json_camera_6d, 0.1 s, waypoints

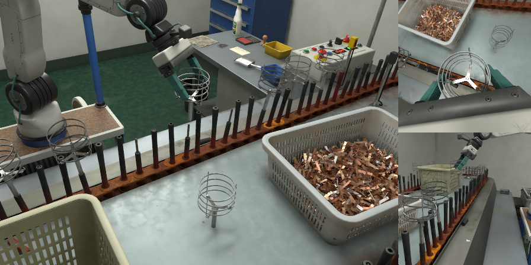R -15 -122 906, 51 81 29, -46 54 -70, 91. Camera 869, 3 -81 -59
{"arm": {"position": [-0.015, -0.122, 0.906], "rotation": [0.725, -0.227, -0.650, -0.461, 0.540, -0.704], "gripper": 0.091}}

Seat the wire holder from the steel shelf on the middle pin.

{"arm": {"position": [-0.017, -0.120, 0.911], "rotation": [0.724, -0.215, -0.656, -0.470, 0.542, -0.696], "gripper": 0.081}}
